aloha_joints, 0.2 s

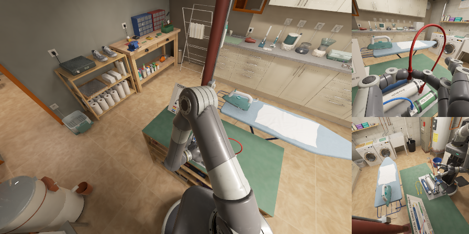R joints -37 55 17 132 130 -112 132, 444 87 272, 68 -70 -20, -72 -70 1, 5, tips 0 -17 157, 30 94 176, 0 12 159, -30 95 176. Torso joints 932. Base. Camera 13 182 997, 61 21 -76, 33 -95 0
[-0.651, 0.955, 0.298, 2.297, 2.274, -1.963, 2.308, 0.04, 0.000, -0.017, 0.157, 0.030, 0.094, 0.176, 0.000, 0.012, 0.159, -0.030, 0.095, 0.176, 0.932, 0.000, 0.000, 0.000]

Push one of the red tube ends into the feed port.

[-0.722, 0.972, 0.322, 2.248, 2.402, -1.959, 2.313, 0.00, 0.000, -0.003, 0.148, 0.030, 0.094, 0.176, 0.000, -0.011, 0.145, -0.030, 0.095, 0.176, 0.931, 0.000, 0.000, 0.000]
